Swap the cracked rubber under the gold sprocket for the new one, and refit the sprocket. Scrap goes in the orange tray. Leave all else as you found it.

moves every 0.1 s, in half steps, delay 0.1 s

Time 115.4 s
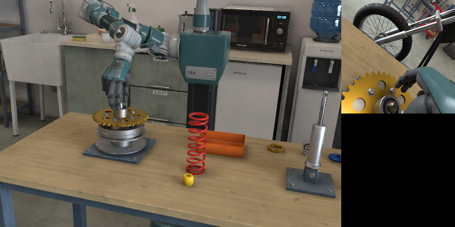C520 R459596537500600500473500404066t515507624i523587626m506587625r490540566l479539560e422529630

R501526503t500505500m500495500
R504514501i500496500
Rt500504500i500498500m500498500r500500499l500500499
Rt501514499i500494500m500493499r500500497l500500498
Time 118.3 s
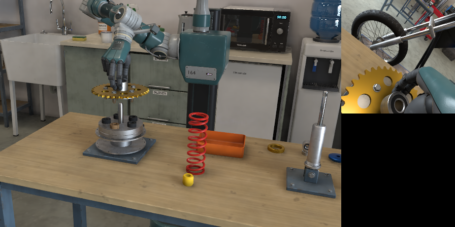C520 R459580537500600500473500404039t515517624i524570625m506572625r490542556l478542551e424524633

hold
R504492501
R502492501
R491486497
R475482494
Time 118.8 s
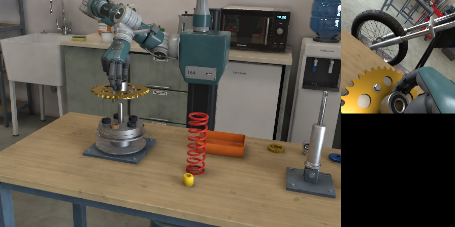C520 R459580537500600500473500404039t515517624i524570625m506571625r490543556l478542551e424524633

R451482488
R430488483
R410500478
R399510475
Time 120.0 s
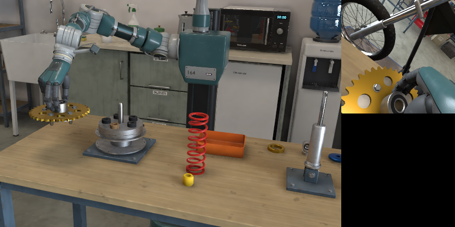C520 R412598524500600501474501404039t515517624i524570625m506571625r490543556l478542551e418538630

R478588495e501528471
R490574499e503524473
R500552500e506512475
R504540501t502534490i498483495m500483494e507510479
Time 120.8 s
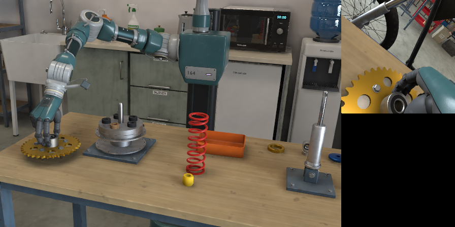C520 R405624522500600500473500404041t515515625i524571626m506572626r490543556l478542551e419543623

Rt500499500i500502500m500502500
Rt500496500i500506500m500506500r500499502l500499501
R503502503t500494500i500511500m500510500r500498504l500499504
Rt500496500i500509500m500507500r500497505l500499503
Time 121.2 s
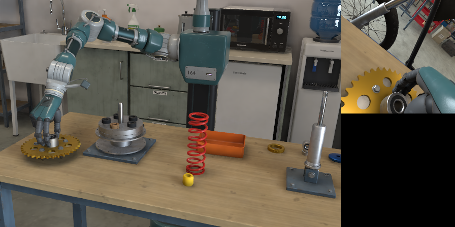C520 R405624522500600500473500404047t515513625i524574626m506576626r490543556l478541551e419544622

Rt500499500r500499506l501499505
Rt500501500
Rt500502500r500501504l500500503
R505498504r500500502l500500502
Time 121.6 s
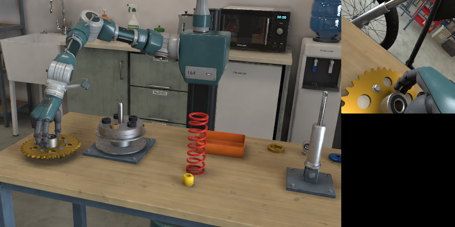C520 R405624522500600500473500404058t515509625i524583626m506583626r490541563l478540557e419544622

Rr500500502
hold
R503498503r500499501l501500501
hold
Rl500499501
R504486501
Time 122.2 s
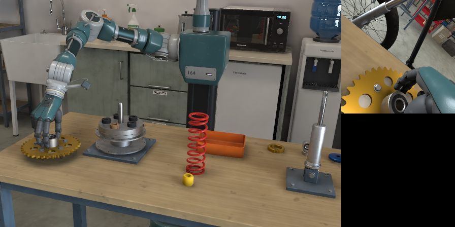C520 R406624523500600500473500404057t515511625i524583626m506583626r490540566l479540559e419543623

R504468501
R509438503500488500500
R518414504500470500500m500499500
R534404505499452502500t500504500i500495500m500495500l501500500e491496522
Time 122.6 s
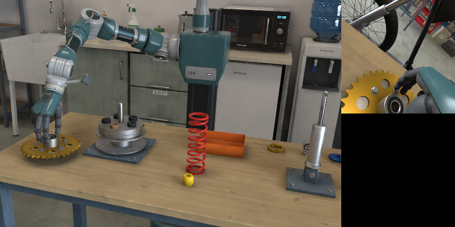C520 R406618523500600500475500403057t515511625i524583626m506583626r490540566l478539560e419542624

R557410506499438502500e496494513
R580424506502432501500t500504500i500495500m501495500e503490503
R595438506502430501500t500504500i500495500m501496500e506494489
R606456506500430500500t500504500e506502481
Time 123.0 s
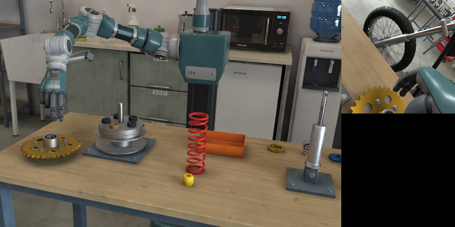C520 R416601524499600500514500401049t515514625i524578626m506578626r490540566l479539560e418540628

R611472508501428498500t500504500m500498500e508508475
R615488509503428499500t500508499i500495499m499495499r500500499l500500499
R617500510502430501500t500502500i500500499m499500500r500501500l500501500
R607520508500436500500i500501500m500501500l500501500
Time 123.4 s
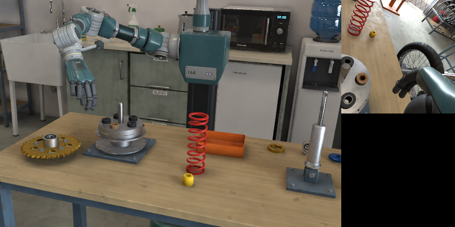C520 R437594525500600500560500420039t515519625i524573626m506574625r490540566l479539559e420540624

R590534507500446500500r500500501l500500501
R559544505501464498500e513518466
R530544504e509510480
R509532503500496500500e505504491
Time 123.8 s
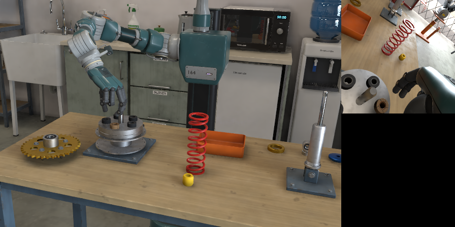C520 R455600526500600500585500448040t515520625i524575625m506574625r490540566l479539560e423543616

hold
hold
hold
hold
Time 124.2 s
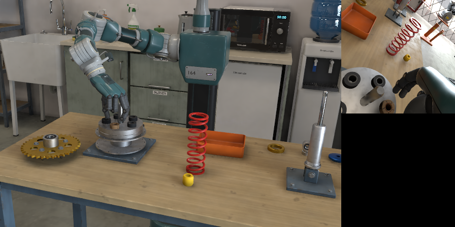C520 R456604526500600500586500450040t515520625i524575625m506575625r490540567l479539560e423543616

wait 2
R501508503
R501522503t500502500i500499500m500499500
R501530503t500506500i500495500m500495500
R501530503i500495500
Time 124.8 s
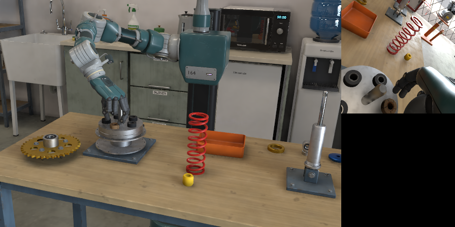C520 R456607526500600500586500450038t515521625i524574625m506574625r490540567l479539560e423544615

R503520503t500506500i500495500m500495500
Rt500505500i500494500m500495500
Rt500505500i500495500m500495500
Rt500503500i500494500m500495500
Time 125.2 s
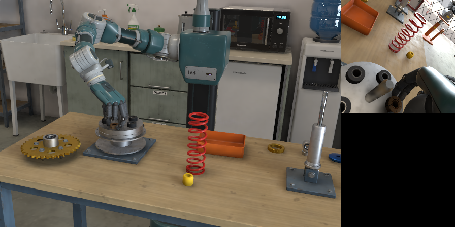C520 R456610527500600500586500449026t515526625i524567626m506567626r490540567l479539560e423545615

R502500501t500504499i500498499m500499499
Rt501510497i499496498m500497498r500500498l500500498
R501498503t501516496i499494498m500494498r500500497l501500497
Rt501516495i499492498m500493497r500500497
R504494501m499494498r500500497l501501497
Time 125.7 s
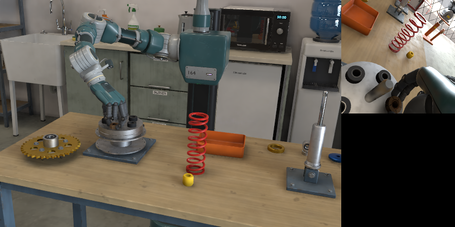C520 R456610526500600500586500450023t515528625i524566625m506566625r490540565l479539558e423545615

R504490501t501515496r500500497
R504476501r500500497l500500498
R503460503m500494498r500500497l500500498
R501452503
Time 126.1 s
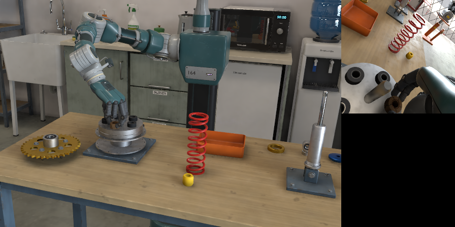C520 R456608526500600500586500450023t515528624i524566625m506566625r490540561l479540555e423544615

R501456503r500501497l500501498
R502472501
hold
R504496501r500501498l500501498
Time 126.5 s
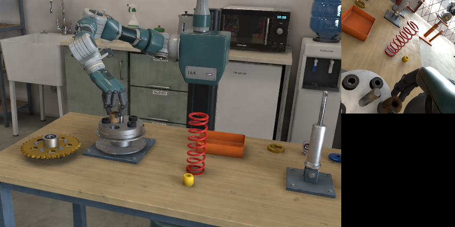C520 R456600527500600500586500450023t515528624i524566625m506566625r490541558l479541553e424541616

hold
hold
R515488499r499502499
R534476499
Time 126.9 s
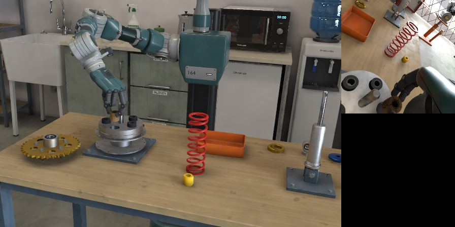C520 R456600527500600500586500450023t515528624i524566625m506566625r490541556l478542551e424541616

R570472504500502500500
R599480514500506500500
R613490535500514500500
R611500560500522500500
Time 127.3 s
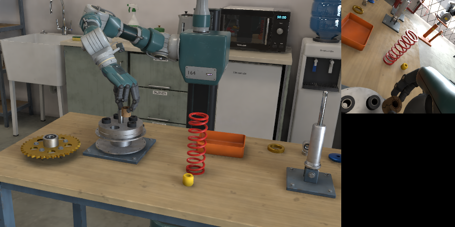C520 R468596527500600500585500448023t515528624i524566625m506566625r490543556l478542551e426536616

R590516589500528500500e505438548
R566532604500528500500e500446557
R539554597501526498500e497464547
R523570577501524498500e499480527
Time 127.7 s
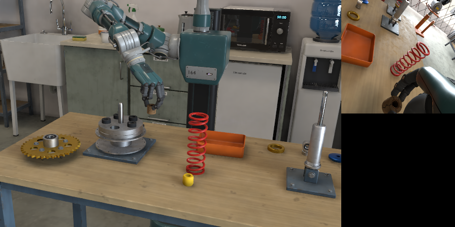C520 R486598543499600500575501434023t515528624i524566625m506566625r490543556l478542551e428524624

R510566546501516498500e500498506
R507550523500508500500e496512494
R504528508e494514494
Re495508496
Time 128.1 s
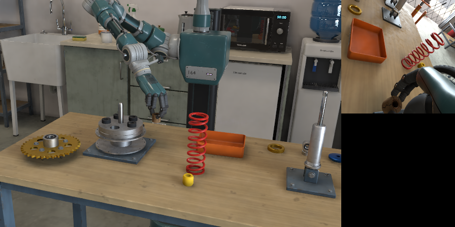C520 R489611554500600500567500425023t515528624i524566625m506566625r490543556l478542551e428522627

hold
hold
hold
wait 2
R500500500
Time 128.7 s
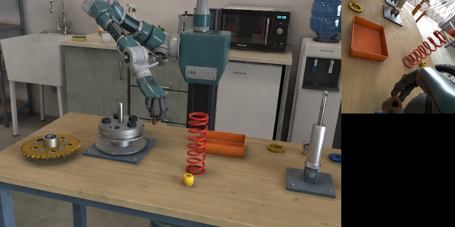C520 R489612554500600500566500425023t515528624i524566625m506566625r490543556l478542551e428522626

hold
hold
hold
B500500501
B500500508
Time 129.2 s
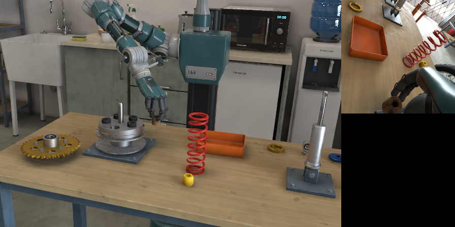C520 R488612554500600500566500425023t515528624i524566625m506566625r490543556l478542551e427523626

B500500522
B500500539
R504500499 B500500553
B500500564
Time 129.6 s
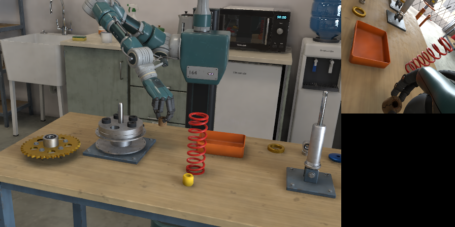C520 R496612550500600500572500430023t515528624i524566625m506566625r490543556l478542551e429523621

B500500572
B500500577
B500500576
B500500572
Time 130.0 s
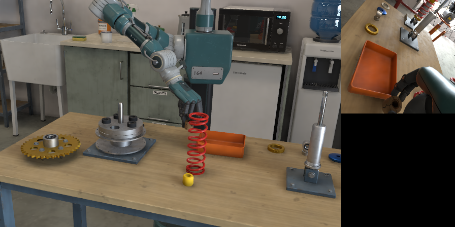C520 R520612544500600500584500446023t515528624i524566625m506566625r490543556l478542551e440523600

R501498503 B500500564
B500500554
B500500540
B500500524
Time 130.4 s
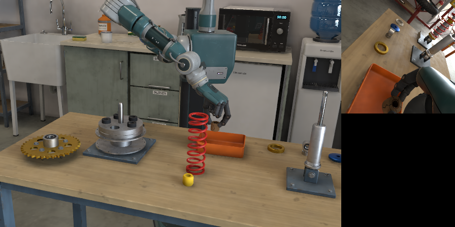C520 R541612543500600500592500462023t515528624i524566625m506566625r490543556l478542551e453523584

hold
hold
hold
hold
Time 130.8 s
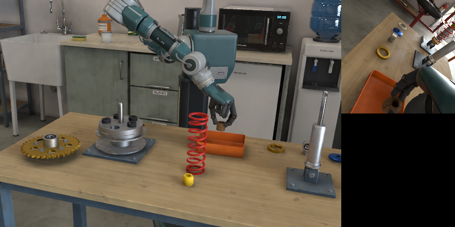C520 R544612544500600500593500464023t515528624i524566625m506566625r490543556l478542551e456523580

hold
R501516503
R499532504e500518487
R498552506e503528478
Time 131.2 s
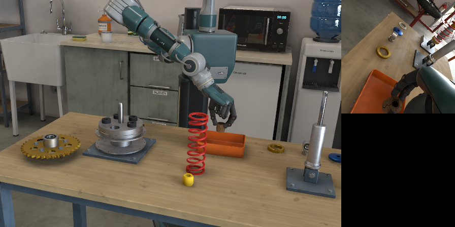C520 R544614544500600500593500464023t515528624i524566625m506566625r490543556l478542551e457523580

R501558504e504534474
R501556504e504534476
R501544503t501511497i499494498m500495498e504528480
R501530503t500504499i500498499m500498499e503520486
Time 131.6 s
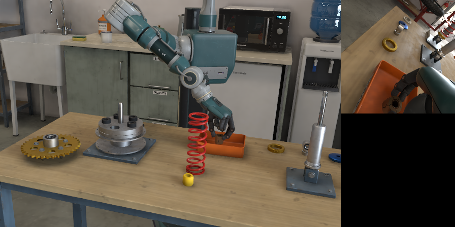C520 R543625544500600500593500464023t515528624i524566625m506566625r490543556l478542551e458528575

R501520503t500499500i500501500m500501500e499518491
R501510503t500499500i500501500m500501500
Rt500499500i500502500m500502500
Rt500498500i500503500m500503500
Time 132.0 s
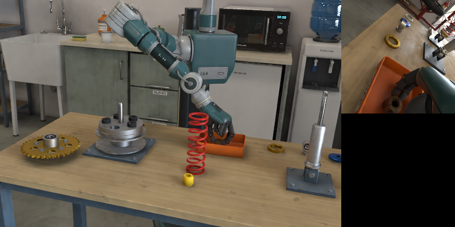C520 R543629544500600500593500464026t515526624i525568625m506567625r490543556l478542551e458532573

Rt500494500i500506500m500506500r500499501l500499501
Rt500493500m500506500r500499502
Ri499504500r500498506l501498505
Rr500499504l501499504
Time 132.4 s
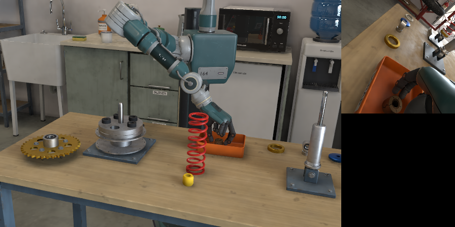C520 R543629544500600500593500464038t515521624i525574625m506573625r490542557l478541552e458532573

R503490503l501498504
R503474503r500498503l500499504
R496458505r500498503l500500504
R484452509500498500500r500499503
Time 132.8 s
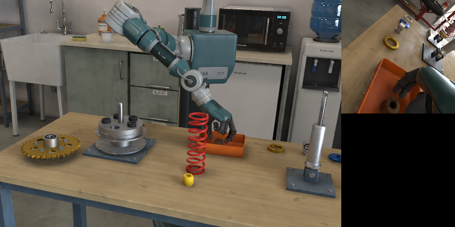C520 R543626544500600500593500464040t515519624i524575625m506574625r490540563l478538558e458531574

R460454520500496500500t500499500m500501500r500500502
R431458536500494500500
R408466547500494500500r500501501
R396476554502492501500r500501501
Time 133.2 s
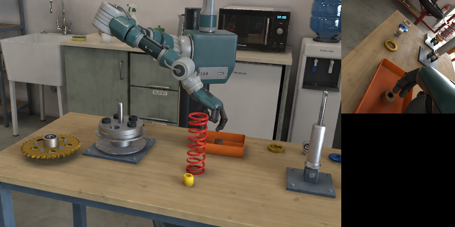C520 R533617548500600499594500467041t515518624i524575625m506575625r490539565l478539560e445533583

R391486554502490501500
R389492556501490503500
R391496556501490503500
R395500556501490503500e450690625
